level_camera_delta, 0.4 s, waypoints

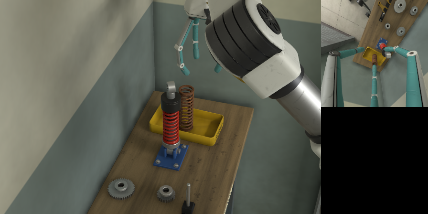R 87 736 1095, -1 100 0, -93 -1 36, 72, tips 0 -43 199, 37 21 199, -37 21 199. Base. Camera 1068, -1 62 78, 100 1 0

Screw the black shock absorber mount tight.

R513498497500500499500t500501500i500500500m500501500 B500500500
